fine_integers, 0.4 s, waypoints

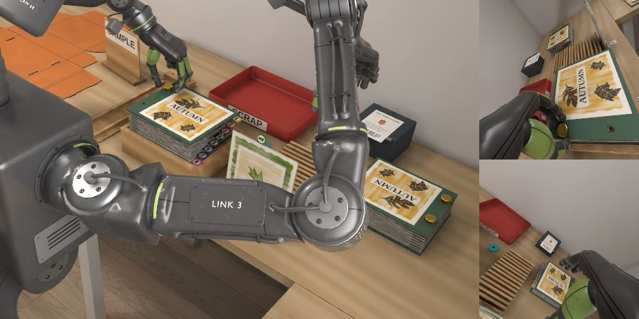R 448 -356 1104, 0 1 -100, 100 -1 0, 96, tips 15 -12 123, 21 106 124, 4 106 125, -13 107 122, -28 104 102. L 503 77 915, 0 0 -100, -42 91 0, 28, tips 15 -25 124, 24 -68 125, 6 -68 125, -10 -40 66, -21 -39 60. Base. Camera -381 -715 1632, 66 43 -62, 59 -80 7
44751,-35551,110434,-22276,-22029,-162,9600,1497,-1203,12307,2111,10565,12424,396,10633,12533,-1253,10668,12163,-2814,10436,10223,50347,7721,91507,-6673,30649,6,2757,1481,-2537,12411,2393,-6806,12538,575,-6782,12500,-1015,-4011,6574,-2130,-3869,5955,0,0,0

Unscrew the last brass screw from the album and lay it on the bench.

44779,-35509,110469,-22274,-22034,-149,9600,1492,-1200,12307,2112,10562,12425,393,10631,12533,-1256,10666,12164,-2816,10434,10224,50491,7788,91437,5880,30792,-4,2735,1532,-2515,12413,2404,-6823,12526,573,-6768,12495,-1021,-4001,6578,-2100,-3937,5955,-12,-2,0
